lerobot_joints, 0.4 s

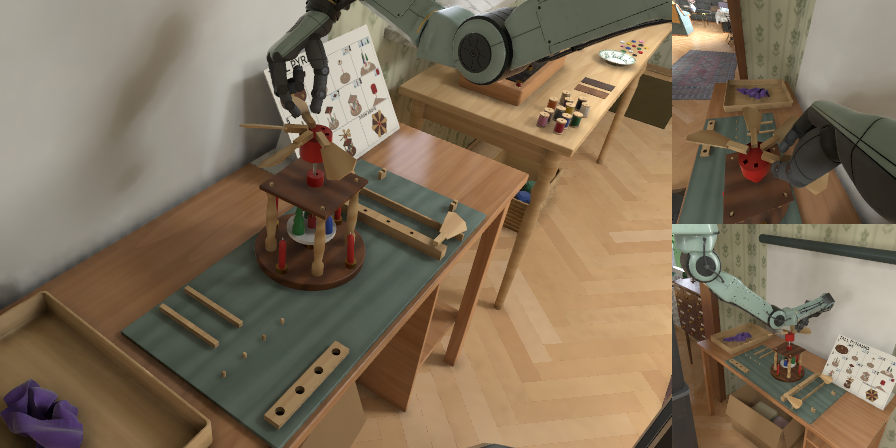R joints 7 44 57 40 -107 -50, 674 66 323, -42 13 -90, 46 88 -9, 7, tips 20 37 148, 21 75 150, 8 52 87, -13 48 78. Torso joints 828. Base. Camera 30 777 821, 48 -62 -62, -75 -66 8
{"j1.pos": 7.1, "j2.pos": 44.5, "j3.pos": 57.3, "j4.pos": 40.4, "j5.pos": -106.8, "j6.pos": -49.7, "grip.pos": 6, "thumb_x.pos": 19.6, "thumb_y.pos": 37.2, "thumb_z.pos": 148.4, "index_x.pos": 21.1, "index_y.pos": 75.4, "index_z.pos": 149.9, "middle_x.pos": 8.3, "middle_y.pos": 51.9, "middle_z.pos": 86.7, "ring_x.pos": -13.4, "ring_y.pos": 48.4, "ring_z.pos": 77.7, "t1.pos": 828.2, "forward.pos": 0.0, "left.pos": 0.0, "turn_left.pos": 0.0}

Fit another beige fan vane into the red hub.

{"j1.pos": 11.1, "j2.pos": 41.3, "j3.pos": 69.1, "j4.pos": 38.7, "j5.pos": -108.4, "j6.pos": -42.5, "grip.pos": 6, "thumb_x.pos": 19.7, "thumb_y.pos": 37.2, "thumb_z.pos": 148.4, "index_x.pos": 21.1, "index_y.pos": 75.3, "index_z.pos": 149.8, "middle_x.pos": 8.2, "middle_y.pos": 52.2, "middle_z.pos": 88.6, "ring_x.pos": -13.4, "ring_y.pos": 48.5, "ring_z.pos": 79.2, "t1.pos": 828.1, "forward.pos": 0.1, "left.pos": 0.0, "turn_left.pos": 0.0}
